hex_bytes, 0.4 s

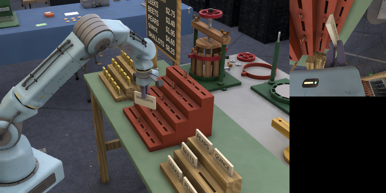R -21 699 1284, 1 100 -1, -58 0 -81, 6. Base. Camera 893, -1 48 88, 100 3 0

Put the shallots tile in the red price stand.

800800800800800800FFF81C82B93B
